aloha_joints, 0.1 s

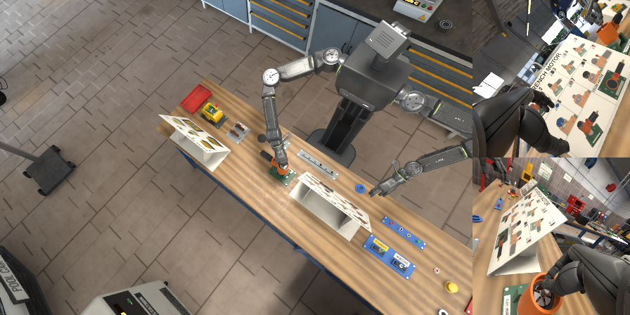R joints 80 45 -103 89 106 -30 -15, 550 -111 188, -10 21 -97, 65 75 9, 0, tips 13 32 105, 14 43 106, 6 38 54, -9 35 48, -18 35 44. L joints 47 99 -83 130 -4 -18 76, 413 346 218, 34 0 -94, -87 37 -31, 58, tips 12 -4 105, 20 -74 106, 5 -75 106, -8 -34 56, -18 -33 50. Torso joints 918. Base. Camera 996 97 1548, -20 -31 -93, -64 76 -12
[0.829, 1.730, -1.456, 2.270, -0.063, -0.318, 1.330, 0.72, 0.012, -0.004, 0.105, 0.020, -0.074, 0.106, 0.005, -0.075, 0.106, -0.008, -0.034, 0.056, -0.018, -0.033, 0.050, 1.402, 0.782, -1.797, 1.560, 1.858, -0.517, -0.267, 0.00, 0.013, 0.032, 0.105, 0.014, 0.043, 0.106, 0.006, 0.038, 0.054, -0.009, 0.035, 0.048, -0.018, 0.035, 0.044, 0.918, 0.000, 0.000, 0.000]

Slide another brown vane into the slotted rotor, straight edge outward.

[0.829, 1.730, -1.456, 2.270, -0.063, -0.317, 1.330, 0.72, 0.012, -0.004, 0.105, 0.020, -0.074, 0.106, 0.005, -0.075, 0.106, -0.008, -0.034, 0.055, -0.018, -0.033, 0.050, 1.370, 0.772, -1.792, 1.538, 1.859, -0.499, -0.286, 0.00, 0.014, 0.041, 0.101, 0.015, 0.036, 0.103, 0.006, 0.037, 0.055, -0.009, 0.035, 0.048, -0.018, 0.035, 0.044, 0.918, 0.000, 0.000, 0.000]
